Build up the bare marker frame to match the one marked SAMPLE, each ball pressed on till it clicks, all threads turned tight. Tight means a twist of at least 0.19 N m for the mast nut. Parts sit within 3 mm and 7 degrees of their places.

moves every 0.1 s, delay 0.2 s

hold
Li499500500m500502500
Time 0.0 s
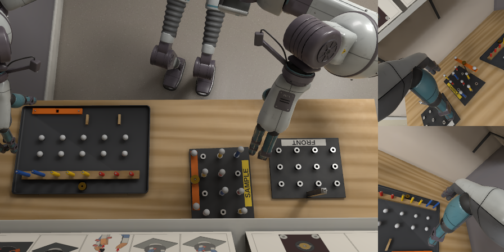C575 R383731309500600500473500404119t521486652i530630654m506630655e332742410 L542707305500600499528501596119t521514652i530370654m506370654e643714364

Li497500500m500524498
Li494500500m500554482
Li493500499m502566454
Lm503547449
Lm502520464
hold
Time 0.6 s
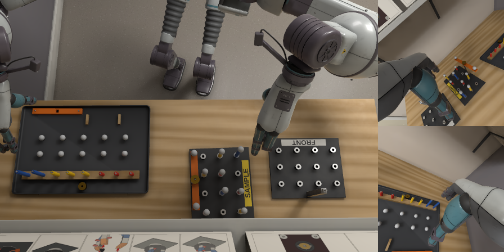C575 R383731309500600500473500404119t521486652i530630654m506630655e332742410 L543707305500600499528501596089t521514652i523373654m507436622e643714364

Lm500502492
Li500501500m500500494
R494497502500501500500 L493500500t500497501i500504501
R484493505500502500500 L483500500499501499500t500493501i500506500
R471488509500503500500 L469500499499503497500t500490501i499506499
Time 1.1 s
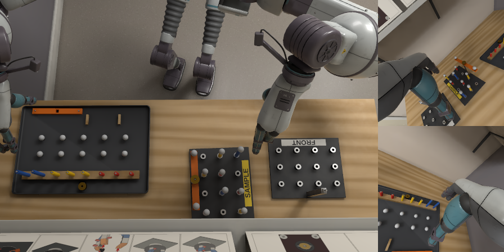C575 R383731309500600500473500404119t521486652i530630654m506630655e332742410 L542707305500600499528501596082t522514652i522378655m508446594e643714364

R461485512500505500500 L457500499498504496500t500489501i500507499
R454482513500506500500 L449500498497505496500t500490500i500508499e467484465
R452481514500506500500e490483527 L447501499497506495500t500490500i500509500e463482465
R452480515500505500500e490479530 L447501499496507494500t500489500i500510500e461482466
R452479515500506500500e492482527 L447502500495507494500t500489500i500510500e457483467
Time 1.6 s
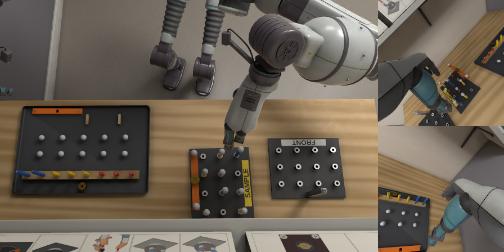C575 R365724314500600500465500406119t521486652i530630654m506630655e329738418 L524707305505600496534502594060t522498654i522390655m508445593e632709352

R453480515500506500500 L446504500495507494500t500489500i500511500e457486468
R456482513500506500500 L446507499495508494500t500490500i500511500e457487471
R462484511500505501500 L446509498495508495500t500490500i501511500e456488474
R471488509500503501500 L448511499494508495500t500491500i501511500e456491476
R483492506499502501500 L449514500494508495500t499490500i500505500e456493478
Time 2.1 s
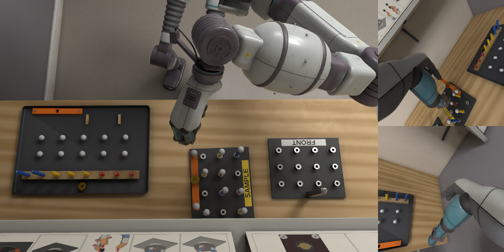C575 R341714321501600500456501410119t521486652i530630654m506630655e325731430 L496709304515598487546505589036t522482653i522407655m508445593e610700335

R492496502 L450518500494508495500t500490500i500505500e457493481
R499500500 L451521499494507496500t500498499i500505499
L453524499495507496500t501487497i502518496m500500497
L456529499495506497500t500498500i500501500m501500500
L458533500496506497500t500498500i500500501m500500501e463507487
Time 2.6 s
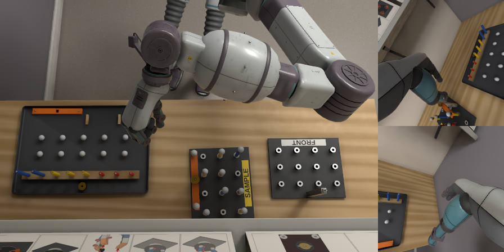C575 R335711323500600500454500411119t521486652i530630654m506630655e325729432 L471717303522594475558508581019t521470653i523418654m508445593e588696323

L462538500496505498500t501488498i501508498m500500498e467509489
L466541499497504499500t500501501i500496501m500500501
L472544499497503499500i499494501
L477548499498502499500m500500502e480520491
L482550500498502500500
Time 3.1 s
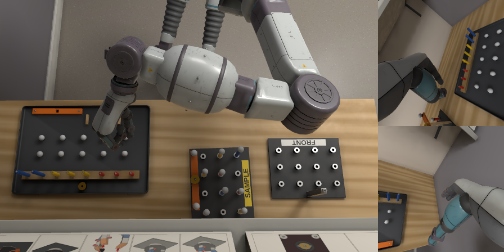C575 R335711323500600500454500411119t521486652i530630654m506630655e325729432 L450736302524591468565509576007t522462652i524423654m509446592e569701316

L487551500t500501500
L492551500499501500500e493528494
L495548499e494524496
L498541500e499520497
L499531500
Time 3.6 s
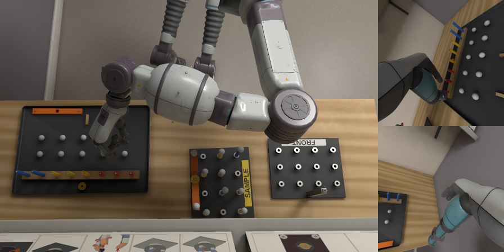C575 R335711323500600500454500411119t521486652i530630654m506630655e325729432 L443761302525590465567510574015t521467653i523418655m509445593e560713312

L500520501
L500508500
hold
hold
L501501501
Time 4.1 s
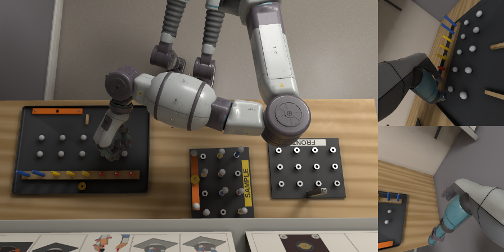C575 R335711323500600500454500411119t521486652i530630654m506630655e325729432 L442773302524590465567511574015t521467653i523418655m509445593e559720311

L502508501
L502515501
L502518501
L501516500t500497500i500502500e499507500
L500512500t500494500i501505500e499504500
L500508500e500502500
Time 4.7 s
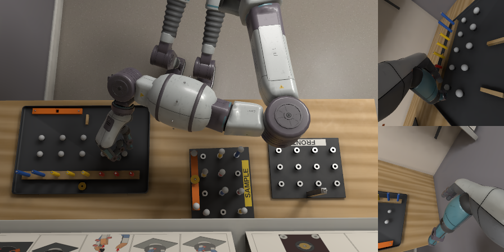C575 R335711323500600500454500411119t521486652i530630654m506630655e325729432 L443777302524590465567511574015t521467653i523418655m509445593e560723311

Lt500495500i501505500
L500501500t500495500i500505500
Lt500495500i500505500
Lt500497499i500503499
Lt501494498i501506498m500500497
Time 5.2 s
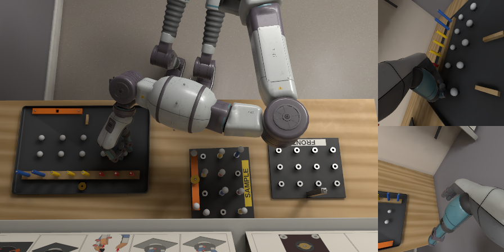C575 R335711323500600500454500411119t521486652i530630654m506630655e325729432 L443781302524590465567511574005t522460654i524424655m509445593e560725311

L500499500t501491497i501509497m500501496
L500493500t501491497m500501496
L500486499t501490497i502510497m500500496
L501476497m500500496
L503470494m500500496e505483502
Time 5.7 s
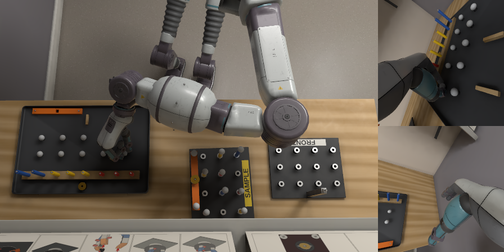C575 R335711323500600500454500411119t521486652i530630654m506630655e325729432 L443780302524590465567511574002t521458653i524425655m509446589e560724311

L507467484m500500496e513482503
L511470474501500500500e518485504
L514481467m500500496e522494504
L515492465e522500504
L511504474m500499497e515502503
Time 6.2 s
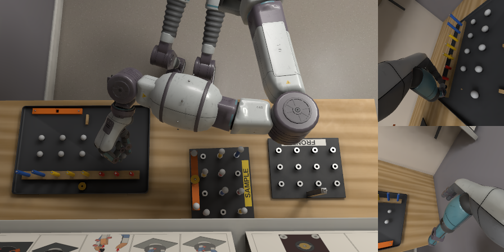C575 R335711323500600500454500411119t521486652i530630654m506630655e325729432 L446766296525590465567510574002t521458653i524425655m509446583e565717312

L507509484e509504502
L502508494
hold
hold
hold
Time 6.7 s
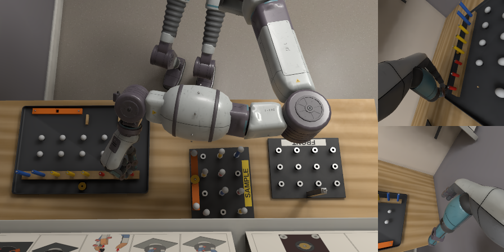C575 R335711323500600500454500411119t521486652i530630654m506630655e325729433 L451766285525591466567510574003t521458653i524425655m509445579e571718314

L500502500
L500504499
L500506499
L500506500
L500505500
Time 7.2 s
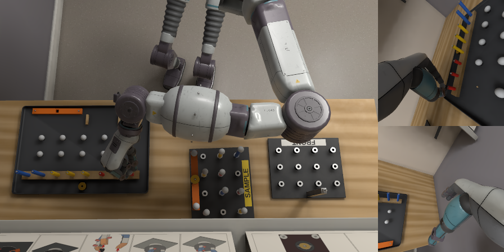C575 R335711323500600500454500411119t521486652i530630654m506630655e325729433 L450768284524591465567510574003t521458653i524425655m509445579e571719314

L500504500
hold
Lt503490497m500499499
hold
hold
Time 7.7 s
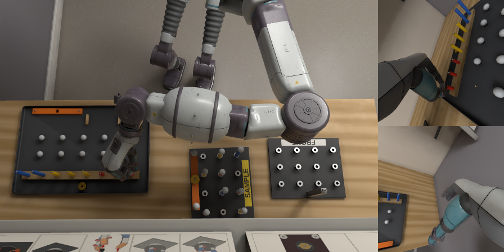C575 R335711323500600500454500411119t521486652i530630654m506630655e325729433 L450770284524591465567510574003t521458653i524425655m509445579e571720313

hold
L500504500t503485496i502515495m500501501
L500508500t503480494i503520493
L500510500
L501511500500500500500m500500499
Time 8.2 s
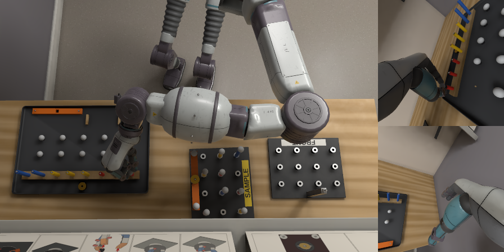C575 R335711323500600500454500411119t521486652i530630654m506630655e325729433 L450770284524591465567510574002t521458653i524425655m509444579e571720313

L501511499t505481494
L501509499
L501505499t503480494
L501500499
L501493499
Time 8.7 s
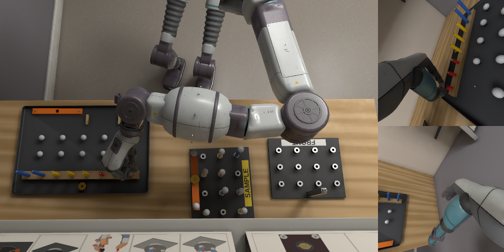C575 R335711323500600500454500411119t521486652i530630654m506630655e324729433 L450770285524590464567512574002t520457653i524425655m509445578e571721313

L500486500e500488501
L500482500e499486501
R500499501 L500485501t504482493i503519493
L500493500
hold
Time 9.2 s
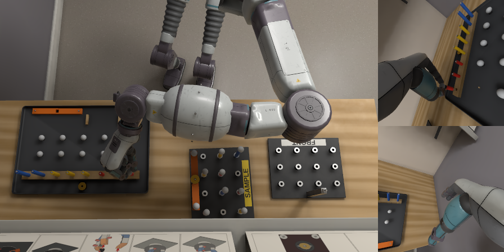C575 R335711323500600500454500411119t521486652i530630654m506630655e325729433 L451765285524590465567511574002t519457653i525425655m509445578e571717314

hold
Lt504480494i502520493
L500500501
L500498501t504481494i502518493
L500488500t504483495i503516495
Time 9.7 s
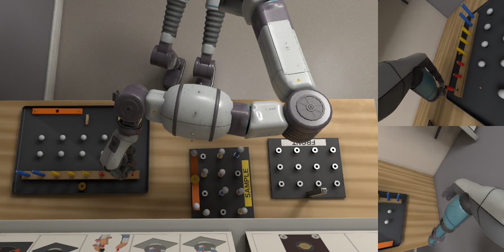C575 R335711323500600500454500411119t521486652i530630654m506630655e325729432 L451764284524591465567511574002t520457653i524426655m509445578e571717314

L501474499t504484495i503515495
L506460500t504485496i502514496
L513453500t503486496i501513496e510476506
L525453499500499500500t503487496e522476510
L537459499i502513496e532482513
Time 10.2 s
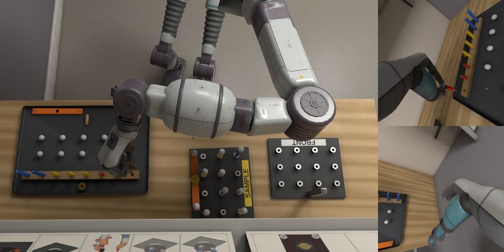C575 R335711323500600500454500411119t521486652i530630654m506630655e325729432 L452752284524590465567511574002t520457653i524426655m509445578e572713314

L547468498500498500500i502512496e542489516
L552474497t503488496e547494519
L554480498500497500500e548497521
L555484498500497500500e549501523
L556487498500497500500e548504525
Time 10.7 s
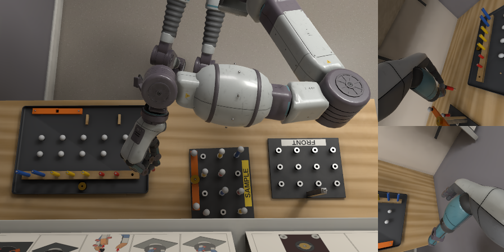C575 R335711323500600500454500411119t521486652i530630654m506630655e325729432 L473734284525590465565511575002t520458653i524426655m509445578e590705322

L557490498501497500500e547507527
L558493498501496500500e546509529
L557494497500496500500e544508531
L557494497500497500500
L557495498500497500500
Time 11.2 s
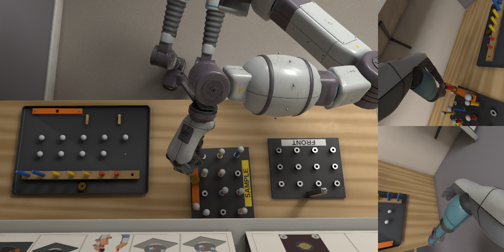C575 R335711323500600500454500411119t521486652i530630654m506630655e325730432 L503729283526590466561512579003t520458653i524426655m509445578e614708336

L558498499500496500500
L558499498500496500500e538512539
L558499497500496500500
L557499498500496500500
L557501498500496500500
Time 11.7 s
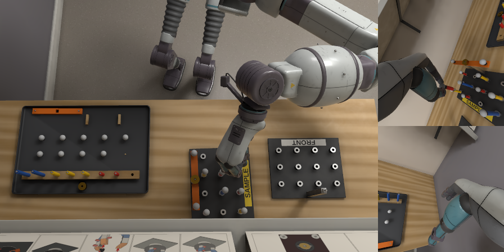C575 R335711323500600500454500411119t521486652i530630654m506630655e325729432 L533727282527590467556513582003t520458653i524426655m509445578e635714354

L557502498500496500500
L558503497500496501500
L558503498500496501500
L558506498500497500500
L557507498500497500500
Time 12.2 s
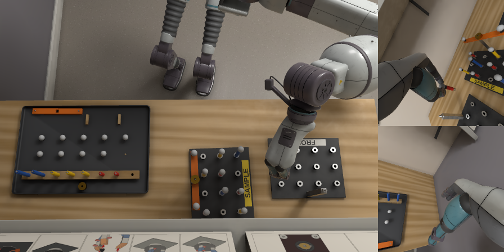C575 R335711323500600500454500411119t521486652i530630654m506630655e325729432 L562728281529591469550514586003t520458653i524426655m509445578e650721375

L556510498499497500500
L556513498499497500500e514513539
L556517498500497500500e512514537
L554521498500498500500e510513536
L550526498499498500500e509510536
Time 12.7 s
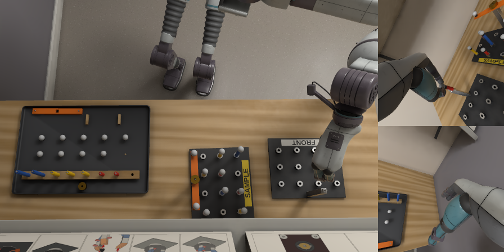C575 R335711323500600500454500411119t521486652i530630654m506630655e325729432 L592733280530590470546514588003t520458653i524426655m509445578e659728397

L545533498e507509534
L535540499500499500500e506508529
L525544499500499500500e504506524
L513539500e503504517
L505530500e502503511
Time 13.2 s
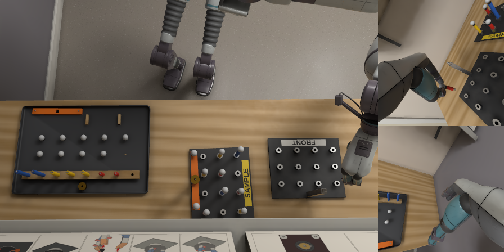C575 R335711323500600500454500411119t521486652i530630654m506630655e325729432 L614749280531590471543514589003t520458653i524426655m509445578e662733414

L500515501
hold
L500500500
hold
hold
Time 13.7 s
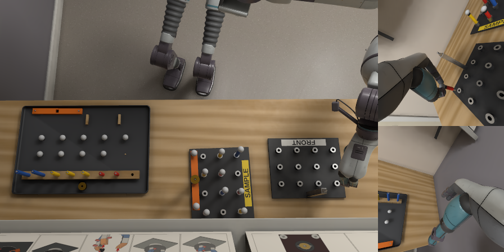C575 R335711323500600500454500411119t521486652i530630654m506630655e325729432 L617759280531590470543515589003t520458653i524426655m509445578e663734419

hold
L500504499501500500500
L499508498502500500500
L499511497502500500500t502487497i502511497
L499511496502500499500
L500509498
L500507499
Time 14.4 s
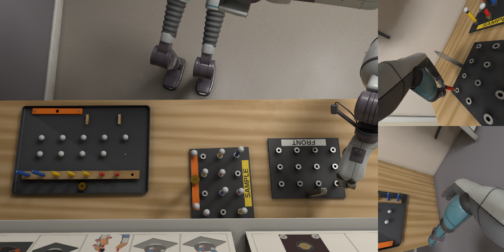C575 R335711323500600500454500411119t521486652i530630654m506630655e325729432 L616763279531591472543512589003t520458653i524426655m509445578e663734418

L500506501
L500506500
L500504500
hold
hold
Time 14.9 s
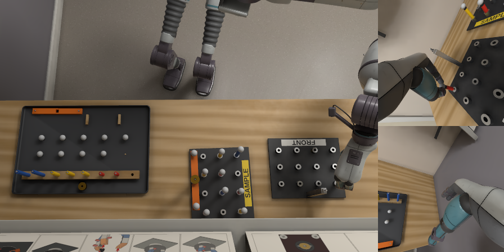C575 R335711323500600500454500411119t521486652i530630654m506630655e325729432 L616766278532591473543511590002t520457653i525425655m509445578e663733417

hold
L500503500
L500506500t502491497i501509497
L500507500t500497499i500503499
L500504500t500501500i500499500
hold
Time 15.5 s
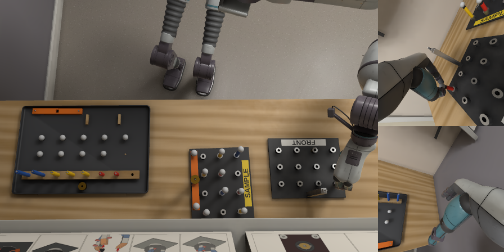C575 R335711323500600500454500411119t521486652i530630654m506630655e325729432 L616768278532591473543511590003t520458653i525425655m509445578e663733417

Lt500501500i500499500
hold
L500499500t501503500i500497500
L500488500t501508500i499493500m500501504
L499473500m500501507e500501495
L495458500t501505500i499497500m500499509e499501490
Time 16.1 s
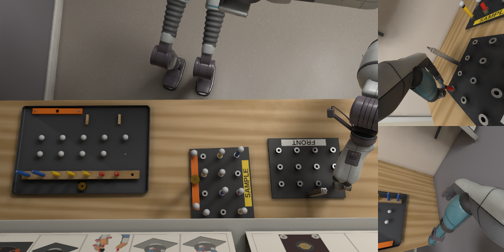C575 R335711323500600500454500411119t521486652i530630654m506630655e325729432 L616768278532591473543511590006t520460653i524422655m509445578e663733417

L489452501t501501500m500500508e498500484
L475455503500501500500m500500507
L460464505
L450472506501501500500
L445479506501502499500m500500501
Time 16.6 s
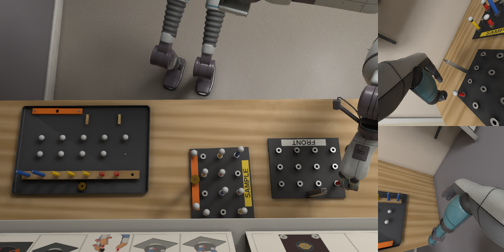C575 R335711323500600500454500411119t521486652i530630654m506630655e325729432 L612749279531591473543512589015t521467653i523417655m509446590e662733412

L444484506
L443488507500502500500
L443491508500503500500
L442493508500503500500
L442494507500503500500
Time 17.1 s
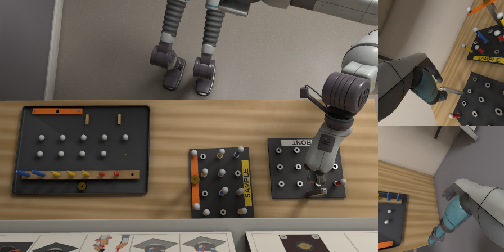C575 R335711323500600500454500411119t521486652i530630654m506630655e325729432 L584739282531591472546511588015t521467653i523417655m509446592e658728396

Re500500499 L442495507e481487458
L442496507501503500500e479486458
L442496508500503500500e475485457
L442498508500503500500e472484457
L442499508500503500500
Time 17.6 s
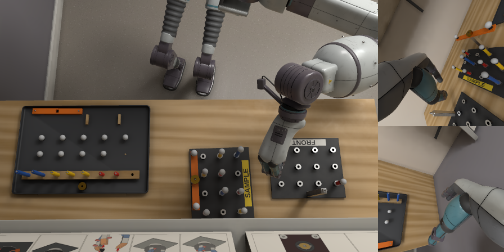C575 R335711323500600500454500411119t521486652i530630654m506630655e325729432 L554736286530591470550512586015t521467653i523417655m509446592e650722375

L442499507500503500500
L442500507500504500500
L442500507500504500500e459484459
L442501508500503500500e457482461
L442501508500503500500
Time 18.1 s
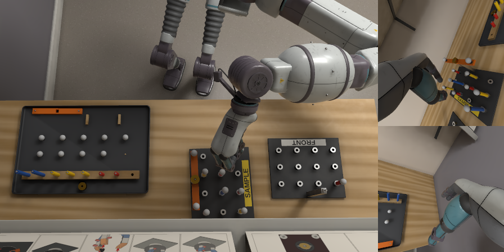C575 R335711323500600500454500411119t521486652i530630654m506630655e325729432 L524735290528591469555511583015t521467653i523417655m509446592e634715352

L442502508500503500500
L442504507500503500500e450489466
L442504507500503500500e447488469
L442505507500503500500e447489472
L442506508500504500500e445494474
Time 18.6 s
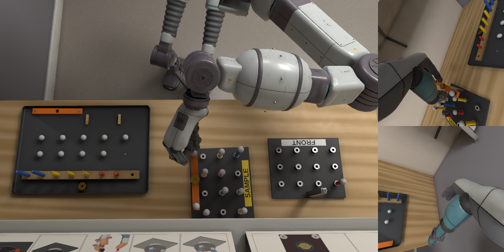C575 R335711323500600500454500411119t521486652i530630654m506630655e325729432 L494736293527591468559511580015t521467653i523417655m509446592e610707332

L443508508499503500500e446495477
L443510508499503500500e444496480
L444513507499503500500e445498483
L444515507e445501485
L445519507500502501500e446503488
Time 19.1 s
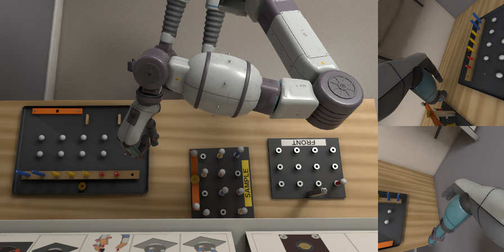C575 R335711323500600500454500411119t521486652i530630654m506630655e325730432 L464740297526591466563510577015t521467653i523417655m509446592e582703319

L447523507500503501500
L451529506
L456535505499502500500
L467543504e466520495
L477546503e477522496
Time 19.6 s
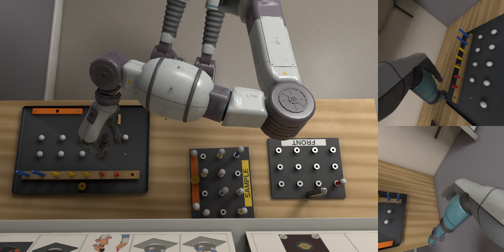C575 R335711323500600500454500411119t521486652i530630654m506630655e325730432 L436750300525591466566510575015t521467653i523417655m509446592e554706313

L489540502e489520497
L497532501e496517498
L501516500
L501506500
hold
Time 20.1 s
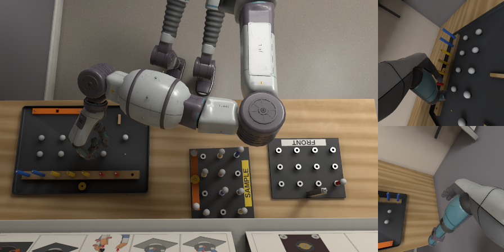C575 R335711323500600500454500411119t521486652i530630654m506630655e325729432 L425770302525590465566510574015t521467653i523417655m509446592e542716311

hold
L500510500
L500519501
L500522501
L499518500t500498500i500503500
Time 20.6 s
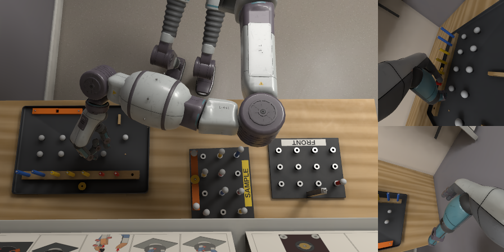C575 R335711323500600500454500411119t521486652i530630654m506630655e325729432 L426773302524591465566511574015t521467653i523417655m509446592e543717310

L499512500t500495500i500506500
L500508500t500492500i500506500e499500500
Lt500496500i501507500e500497500
Lt500496500i501506500
Lt500496500i500502500
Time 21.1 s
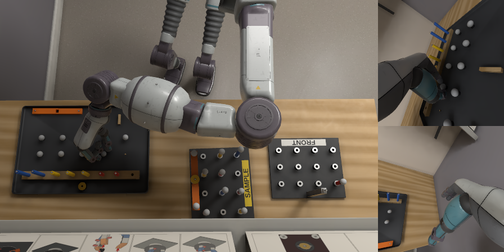C575 R335711323500600500454500411119t521486652i530630654m506630655e325729432 L425781302524591465566511574008t521462653i523422655m509446592e542722310

Lt500497499i500504498
Lt501494498i501508497m500500497
L500499500t501491497i502511496m500501496
L500493500
L500485500m500500496
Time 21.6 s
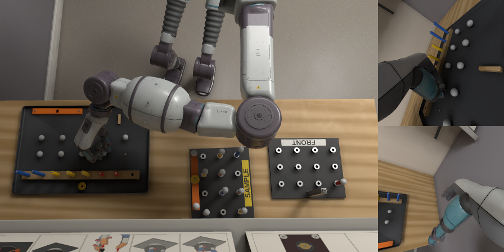C575 R335711323500600500454500411119t521486652i530630654m506630655e325729432 L425781302524591465566511574004t521460653i524426655m509446592e542722310

L502474497i501509498m500500496
L505467493t502490497m500500496
L513466483m500500496e519481502
L520472473e528485502
L525482466m500500496e533493502
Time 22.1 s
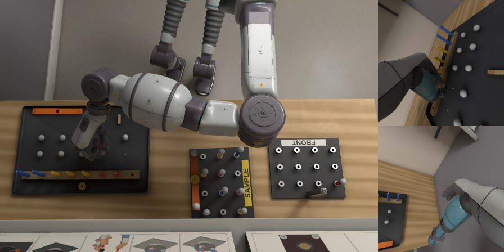C575 R335711323500600500454500411119t521486652i530630654m506630655e325729432 L426772301524590465567511574003t521459653i524427655m509446585e544718310

L525494467e531501502
L519504475e522503502
L511510485t502491498m500499498
L504510494
hold
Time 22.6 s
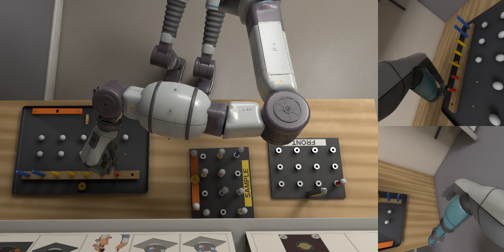C575 R335711323500600500454500411119t521486652i530630654m506630655e325729432 L437764286524591465566511574003t521459653i524426655m509446580e558714312

hold
L500499500
hold
hold
L499501499
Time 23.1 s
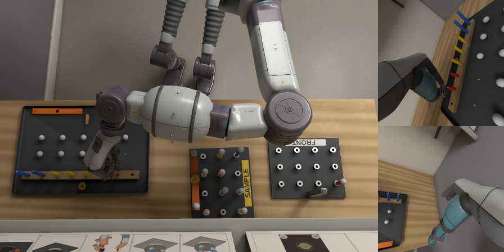C575 R335711323500600500454500411119t521486652i530630654m506630655e325729432 L438767284524590465567511574003t521459653i524427655m509445579e559716312

L499503498
L499505499
L500505500501500500500
L500505500
L500504500
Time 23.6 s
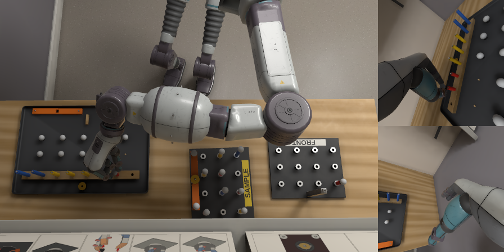C575 R335711323500600500454500411119t521486652i530630654m506630655e325729432 L438768284524590465567511574003t521459653i524427655m509445579e559716311

hold
hold
hold
L500504500t503485495i503514495m500499501
L500508500t503481494i503518493m500499500
L500510500t503480494i503519493
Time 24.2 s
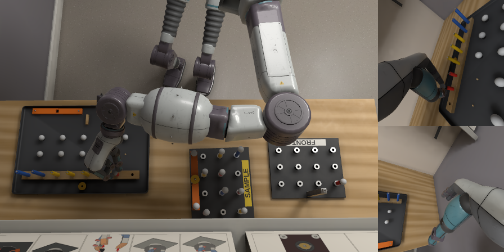C575 R335711323500600500454500411119t521486652i530630654m506630655e325729432 L438769284524591466567510574003t521459653i524427655m509445579e559717311

L500511500t504480494i503520493
hold
L501508499
L501504499t506481494i504521493
L501499499e502496500
